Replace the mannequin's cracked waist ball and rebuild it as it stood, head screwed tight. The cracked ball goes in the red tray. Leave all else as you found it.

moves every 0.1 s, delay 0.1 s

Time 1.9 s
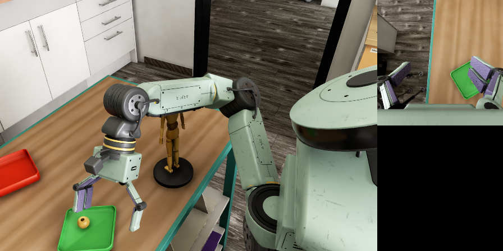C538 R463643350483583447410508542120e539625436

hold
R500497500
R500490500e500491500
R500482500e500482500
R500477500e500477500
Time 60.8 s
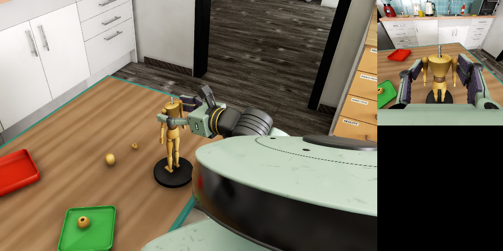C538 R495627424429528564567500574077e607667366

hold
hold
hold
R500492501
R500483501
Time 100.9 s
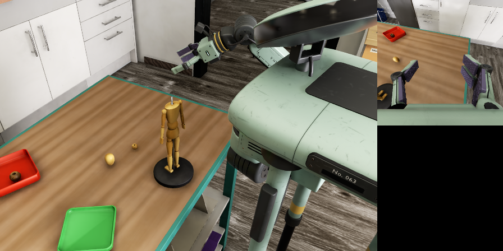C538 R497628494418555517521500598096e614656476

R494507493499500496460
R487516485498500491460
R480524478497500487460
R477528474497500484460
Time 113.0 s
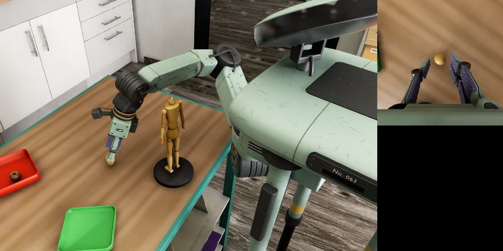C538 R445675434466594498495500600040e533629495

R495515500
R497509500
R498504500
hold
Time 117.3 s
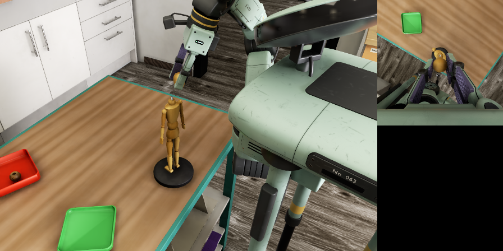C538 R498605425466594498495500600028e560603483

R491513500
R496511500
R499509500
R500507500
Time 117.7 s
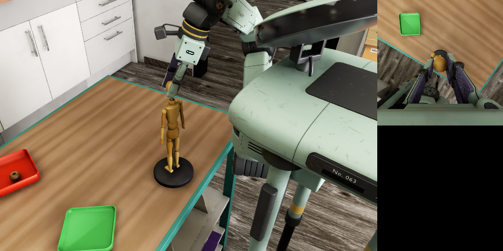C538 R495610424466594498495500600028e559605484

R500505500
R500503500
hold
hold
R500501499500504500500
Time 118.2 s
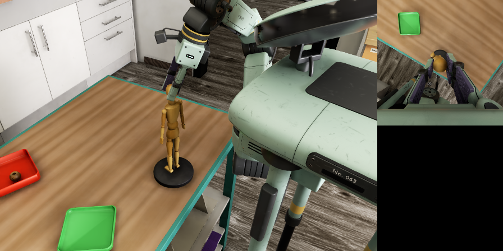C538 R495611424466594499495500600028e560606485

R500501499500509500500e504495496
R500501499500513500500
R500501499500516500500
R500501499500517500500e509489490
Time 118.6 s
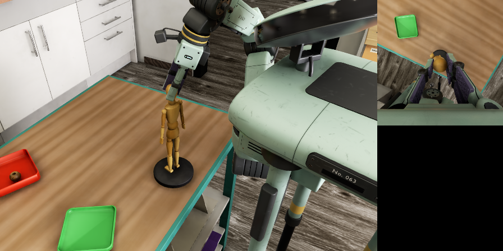C538 R495611424466594504510500600028e563602482

R500501499500516500500e496494496
R500501500499515500500e486498501
R500501500499512500500e484500503
R500501499500507500500
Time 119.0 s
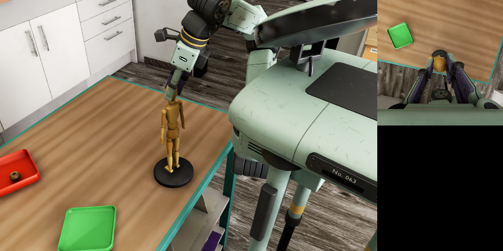C538 R495611424467594510530500595028e561600481

R500501499500503500500
hold
R500501500
R500501500500500500511
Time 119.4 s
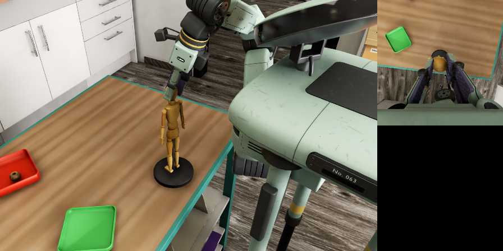C538 R495611424468594513536500593028e559599481

hold
hold
hold
R500500500499500500500e496502502
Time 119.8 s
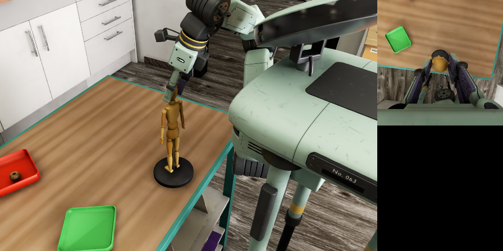C538 R495612424468594513536500593039e559599481

R500502500498500497500e492503503
R499505500497500493500e489501502
R499507500496500489500e486500501
R500508500495500486500e484501501
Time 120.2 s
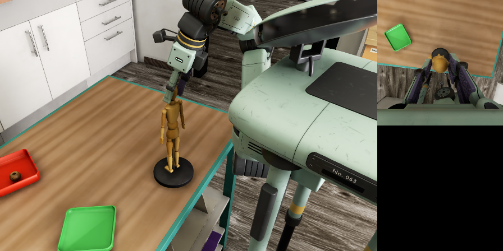C538 R494613424473596510536500593039e556600482

R500509500494500485500e485501501
R499509500494500486500e486501501
R499507500496500490500
R500504500498496493500
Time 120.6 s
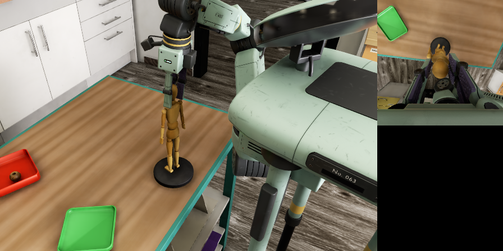C538 R494616424494600502536500593039e549601482

R500502500499477496500e494502501
R500501500500456499500e498501501
R500500500500446501500e501500500
R501500500500444501500e501500500
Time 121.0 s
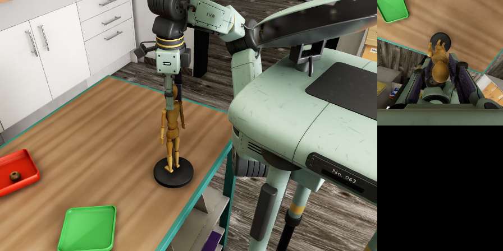C538 R494618424500600500494500600039e547601482

R500500501500444500500e500500500
R500500500500443500500e500500500
R500500500500445500500e500500499
R500500500501444500500e501500500
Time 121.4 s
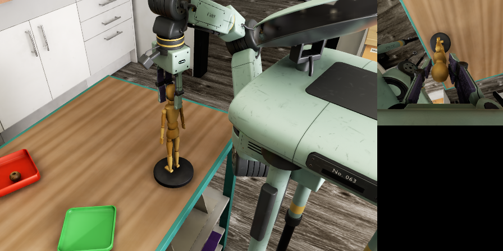C538 R494618424500600500429500570039e547601483

R500500500500444500500e501499500
R500500500500443500500e501500500
R500500500500445500500e501500500
R500500500500445500500e500500500
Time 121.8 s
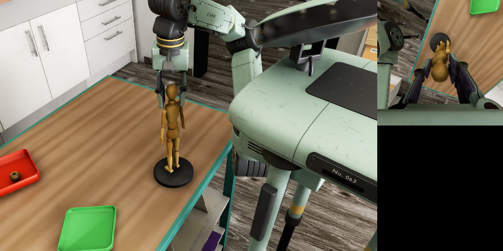C538 R494618424500600500400500494039e547601482

R500500500500444500500e500500500
R500500500500444500500e501500500
R500500500500444500500e501500500
R500500500500445500500e500500500
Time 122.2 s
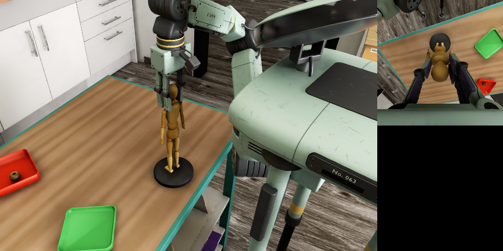C538 R494618424500600500446500416039e547601482

R500500500500445500500e500500500
R500500500500444500500e500500500
R500500500500444500500e501500500
R500500500500448500500e501500500
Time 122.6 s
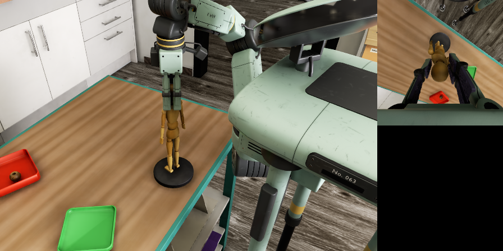C538 R494618424500600500525500403039e547601482

R500500500500467500500e500499500
hold
hold
R500500500500500500479
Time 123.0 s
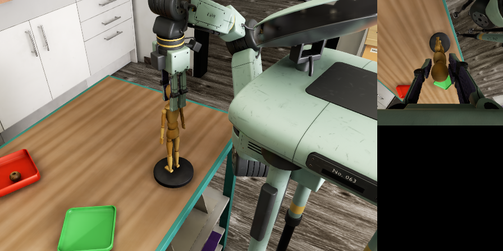C538 R494618424500600500561500420039e547601482

hold
hold
hold
R500500500
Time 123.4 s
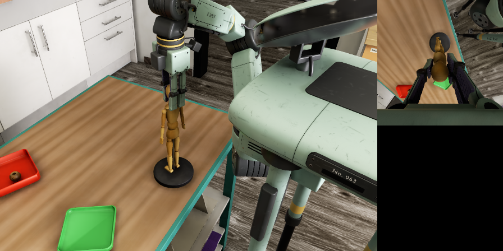C538 R494618424500600500561500421027e547601483

R500500500
hold
hold
R500500500500504500500
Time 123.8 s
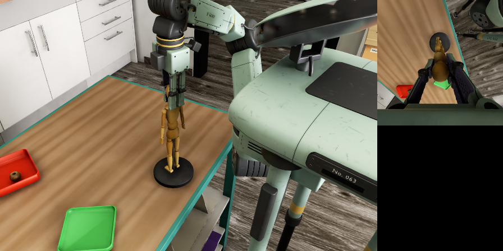C538 R494618424500600500561500421027e547601483

R500500500500523500500e503498499
R500500500500543500500e502499499
R500500500500552500500e501500500
R500500500500556500500e500500500
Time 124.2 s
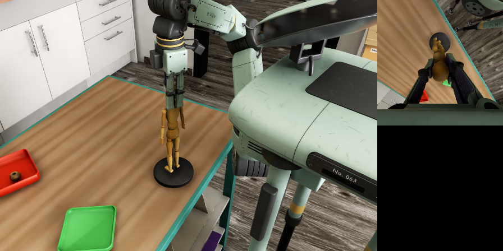C538 R494618424500600500532500405026e548601482

R500500500500556500500e500500500
R500500500500555500500e500500500
R500500500500556500500e499500500
R500500500500556500500e499500500
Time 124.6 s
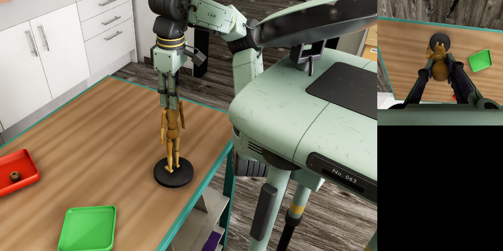C538 R494618425500600500443500418026e548601482

R500500500500555500500e499500500
R500500499500556500500e500500499
R500500499500555500500e499500499
R500500500500555500500e499500500
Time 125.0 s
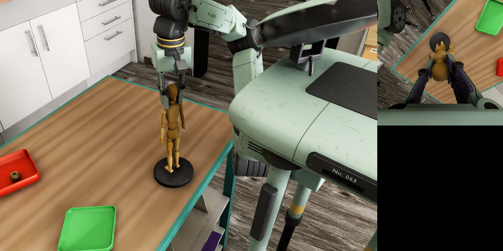C538 R494618424500600500403500477026e548601482

R500500500500556500500e499500500
R500500499500555500500e500500500
R500500499500555500500e500500500
R500500499500556500500e500500500
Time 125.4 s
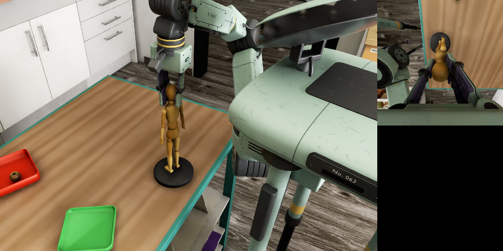C538 R494618424500600500417500555026e548601482

R500500500499555500500e499500500
R500499500499555500500e499500501
R500499500499554500500e499500500
R500499500499556500500e499501500
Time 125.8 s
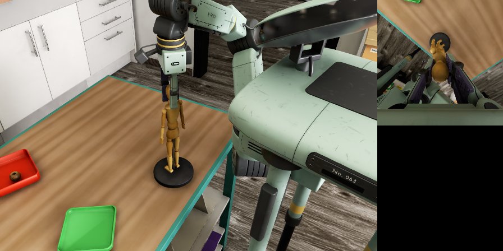C538 R494618424500600500495500600026e548601482

R500499500499556500500e499501500
R500499500499556500500e500500500
R500499500499556500500e500500500
R500499500499554500500e500501501
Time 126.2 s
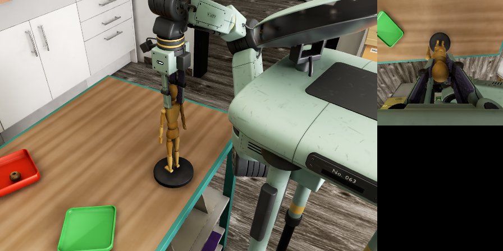C538 R494618424500600500563500578026e548601482

R500500500500556500500e500500500
R500500500501556500500e500499499
R500500500500555500500e500500500
R500500500500552500500e500500500
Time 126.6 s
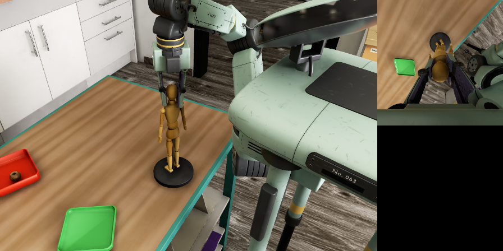C538 R494618424500600500600500497026e548601482

R500500500500533500500e500500500
R500500500500511500500
hold
hold
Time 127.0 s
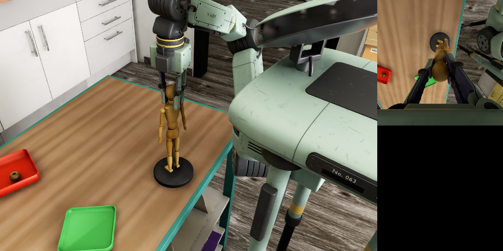C538 R494618425500600500591500459026e548601482

R500500499500500500510
hold
hold
hold
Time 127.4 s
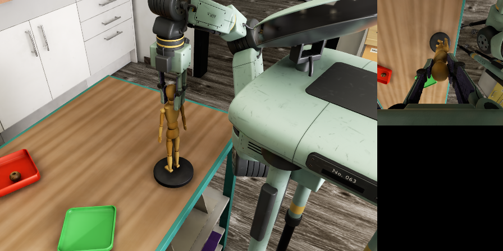C538 R494618424500600500591500459037e548601482

hold
hold
R500500500500488500500e497503502
R500500500500466500500e496503502
R500500500500450500500e498502502
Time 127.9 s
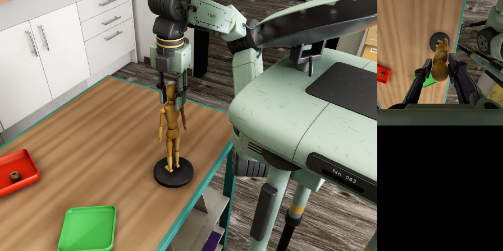C538 R494618424500600500596500472037e547601482

R500500500500445500500e500500501
R500500500500445500500e500500500
R500500500500444500500e501500500
R500500500500445500500e501500500
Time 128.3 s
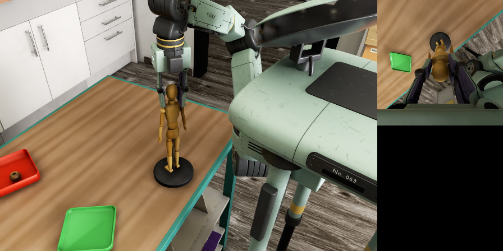C538 R494618424500600500587500550037e547601483

R500500500500444500500e501500500
R500500500500444500500e500500500
R500500500500445501500e500500500
R500500500500445501500e501500500
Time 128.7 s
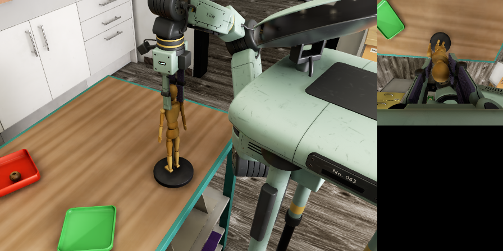C538 R494618424500600500522500598037e547601483

R501500500500444500500e501500500
R500500500500445500500e500500500
R500500500500444500500e500500500
R500500500500445500500e500500500
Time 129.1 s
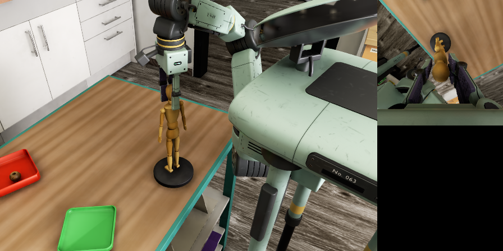C538 R494618424500600500451500587037e547602483

R500500500500445500500e501499500
R500500500500445500500e501499500
R500500500500444500500e501500500
R500500500500445500500e500500500
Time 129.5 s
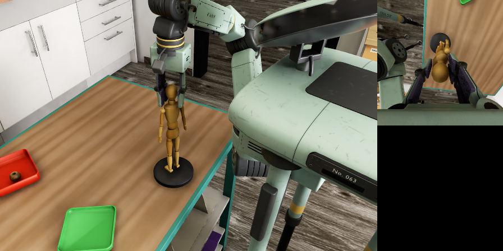C538 R494618424500600500401500514037e547601483

R500500500500444500500e500500500
R500500500500445500500e501500500
R500500501500445500500e501500500
R500500501500445501500e501500500
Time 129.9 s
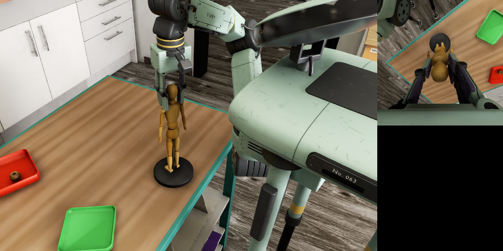C538 R494618424500600500423500437037e547601483

R500500500500444501500e500500500
R500500500501445500500e500500499
R500500500501444500500e500499499
R500499500500444500500e500499500
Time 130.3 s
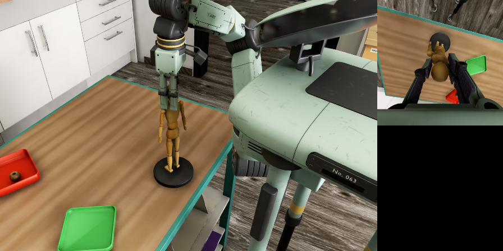C538 R494618424500600500484500401037e547602483

R500499500500445500500e500499500
R500500500500457500500e500500499
R500500500500478500500
hold
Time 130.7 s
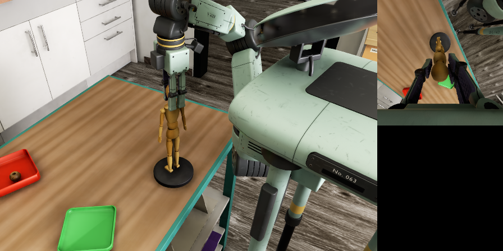C538 R494618424500600500559500420037e547602483

hold
R500500500500501500482
hold
hold
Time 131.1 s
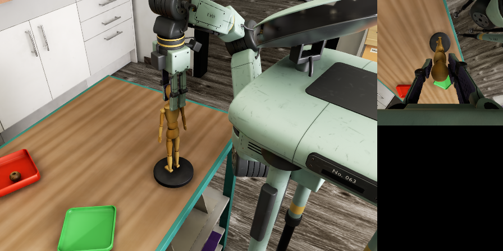C538 R494617424500600500561500420036e547602483

hold
hold
R500500499
hold
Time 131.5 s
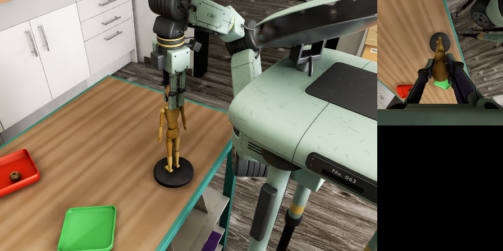C538 R494618425500600500560500420027e547602483

hold
R500500500500512500500e504497498
R500500500500534500500e505497498
R500500499500550500490e502498499
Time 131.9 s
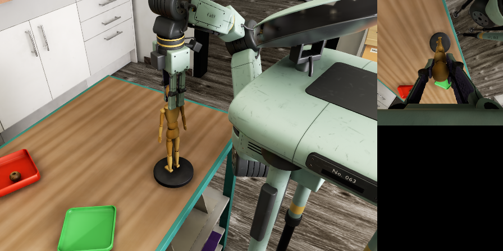C538 R494618425500600500555500417026e547601482

R500500499500554500500e500499500
R500500500500556500500e500500500
R500500500500556500500e500501500
R500500500500555500500e500501500
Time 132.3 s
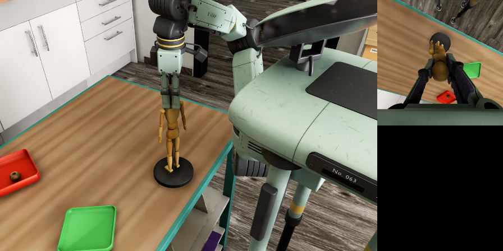C538 R494618425500600500470500404026e548601482

R500500499500555500500e500500500
R500500499500556500500e500500500
R500500499500556500500e499500501
R500500500499555500500e499500501
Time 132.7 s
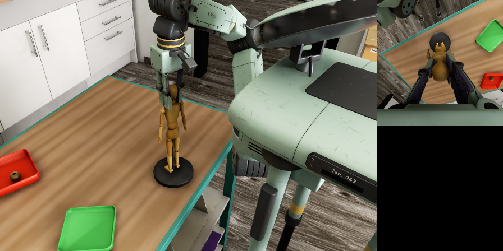C538 R494618424500600500409500457026e548601482

R500500500499555500500e500501501
R500500499500556500500e500501500
R500500499500556500500e500500500
R500500500500555500500e500500500
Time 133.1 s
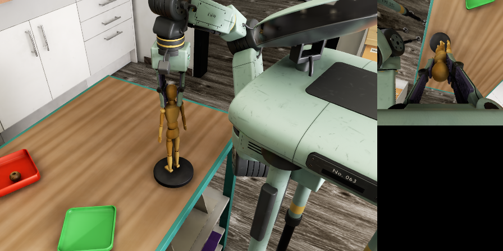C538 R494618424500600500407500538026e548601482

R500500500500555500500e500501501
R500500499500555500500e499501500
R500500499500555500500e500500500
R500500499500556500500e500500500
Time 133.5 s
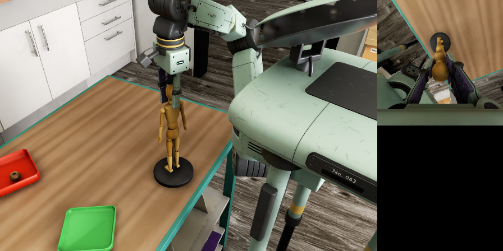C538 R494618424500600500464500593026e548601482

R500500500500556500500e500500501
R500500500500556500500e500501501
R500499500500556500500e500501501
R500499499500555500500e500500500
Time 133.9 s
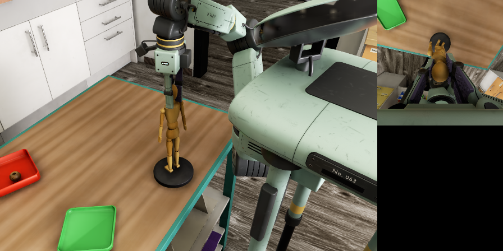C538 R494618425500600500535500593026e548601482

R500499499500556500500e500500500
R500499499500556500500e500500500
R500500501500555500500e501500500
R500500501500555500500e501500500
